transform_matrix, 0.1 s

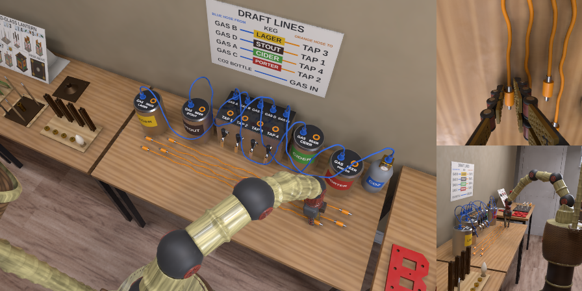R 595 -366 803, 0 -15 -99, 100 -6 1, 16. Base. Camera -8 -294 2242, 46 26 -85, 41 -91 -6
matrix: 0.059 0.998 0.000 0.595 0.986 -0.058 -0.155 -0.366 -0.154 0.009 -0.988 0.803; gripper: 0.016
base: 0.000 0.000 0.000

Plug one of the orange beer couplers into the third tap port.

matrix: 0.058 0.998 -0.001 0.594 0.986 -0.058 -0.155 -0.366 -0.155 0.008 -0.988 0.811; gripper: 0.000
